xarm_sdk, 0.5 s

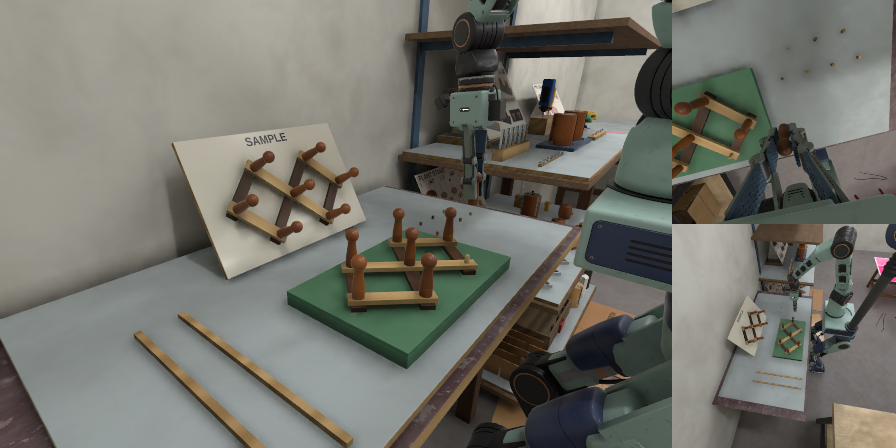R 324 -35 864, -10 -2 -99, 1 -100 1, 19. Base. Camera 25 705 1073, 63 -69 -36, -74 -67 0
arm.set_servo_cartesian([323.7, -35.1, 864.2, 179.2, 5.8, 0.7])
arm.set_gripper_position(116)
base.move(0.0, 0.0, 0.0)

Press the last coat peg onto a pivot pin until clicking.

arm.set_servo_cartesian([277.7, 76.9, 883.3, 179.7, 5.8, 0.7])
arm.set_gripper_position(1)
base.move(0.1, 0.0, 0.0)
